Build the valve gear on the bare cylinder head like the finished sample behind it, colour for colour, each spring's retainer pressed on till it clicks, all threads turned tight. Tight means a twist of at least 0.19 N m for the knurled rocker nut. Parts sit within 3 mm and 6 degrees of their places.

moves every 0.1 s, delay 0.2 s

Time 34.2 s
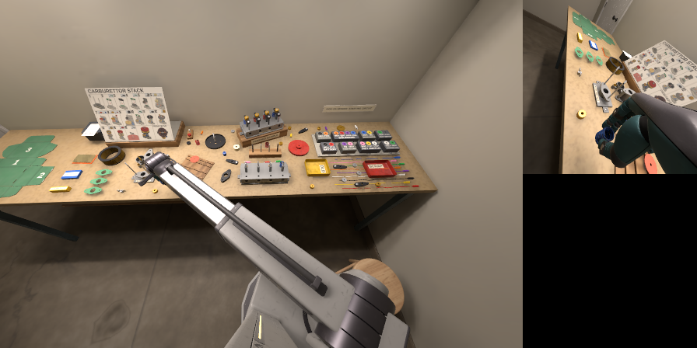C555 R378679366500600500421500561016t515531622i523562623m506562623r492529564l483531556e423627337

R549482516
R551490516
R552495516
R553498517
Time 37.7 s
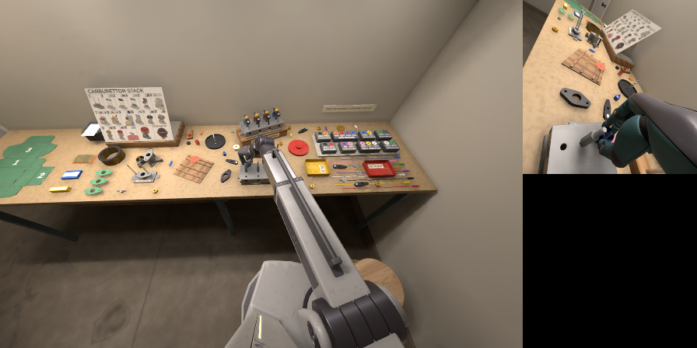C555 R479685398500600500421500561015t515530622i524561623m506561622r492529564l483531556e511633360

R501502501
R502501501
hold
R501500500
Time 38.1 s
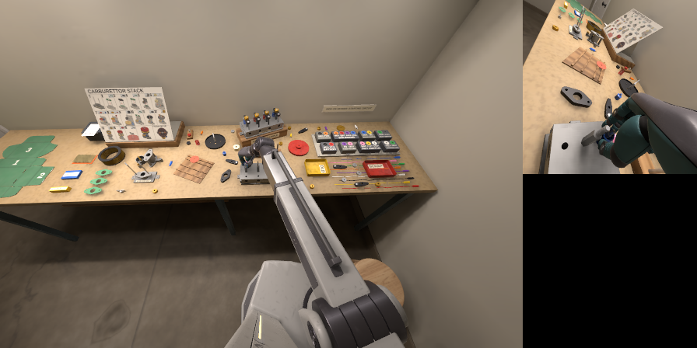C555 R479687398500600500421500561015t515530622i524561622m506561622r492529564l483531556e511634360

hold
Rt501514495i499494498m500493497r500500499
Rt500505499i500498500m500498499
Rt500499500i500501500m500501500r499500500l499500500
Rr499500500l499500500
R501499500t500499500i500501500m500501500r500500499l501500500
R501496500i500501500r501500500l501500500
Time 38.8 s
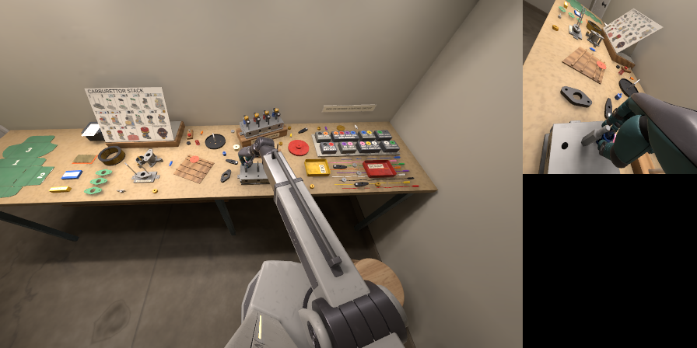C555 R479687398500600500421500561017t515530622i524561623m506562622r492529564l483531556e511634360

R501490501t500497500i500503500m500503500
R502478501t500494499i500508500m500506500r500500503l500500502
R502467500t500496500m500506500l500500508
R501462500r499501509l500501510
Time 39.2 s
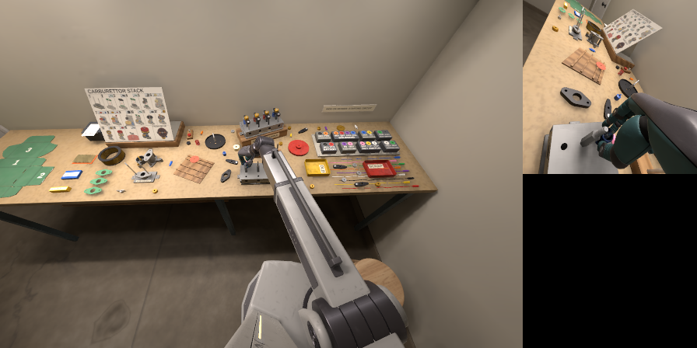C555 R479685398500600500421500561021t515528622i524563623m506564623r492529564l483531556e511632360

R501465501t500501500m501502500l500500505
R501479501r499501504l500500505
Rr500501503l500501506
R501499500r500501503
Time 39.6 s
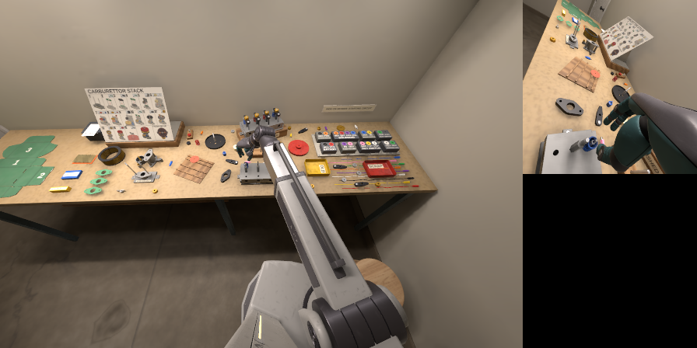C555 R479671398500600500421500561031t515523622i524570623m506570623r492529571l482531564e511620360

Rr500501503l500501502
Rl500501502
Rt500496501i499505501m499497499
Rt500486502i497516500m499488495
Rt500474501i494525497m499475482
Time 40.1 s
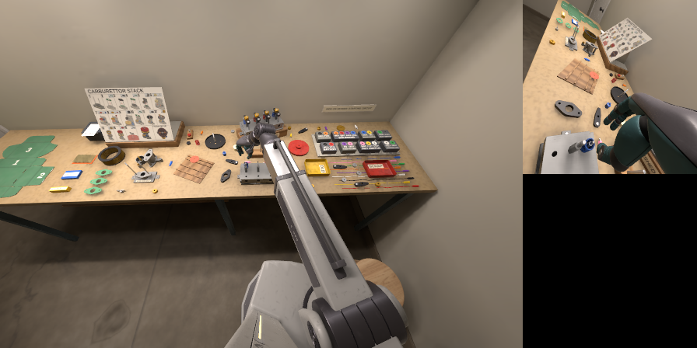C555 R479668397500600500421500561031t515525622i524571623m507570623r491531578l482532569e511618360

Rt500471499i493526495m500475474
Rt501479498m502481473
Rt500489498m501490482
Rm500495490
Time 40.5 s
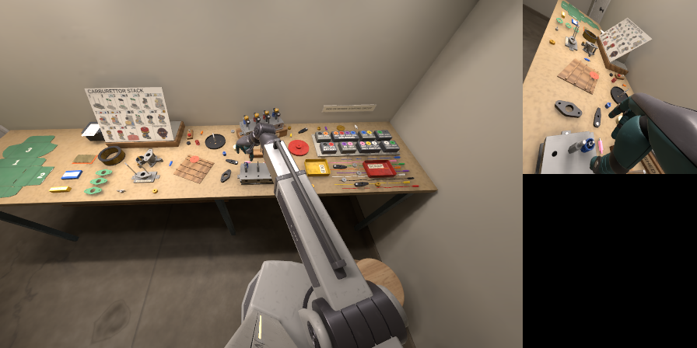C555 R479668397500600500421500561055t515501624i518595621m505547606r491531578l482532570e511618360

hold
R503500501t500502500i499499500
R515500502500501500500t500506500i499496501
R530500503500502500500t500509500i499493502
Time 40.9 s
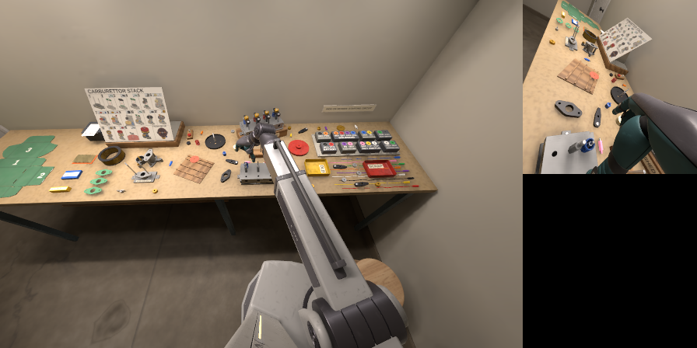C555 R479668397500600500421500561065t515490622i516603619m506537587r491531578l482532570e511618360

R544501504500503500500t500510500i500491502
R552502504500503500500t500509499i500493502
R554501504500503500500t500511492i500493500
R555501505500504500500t500511487i500492493
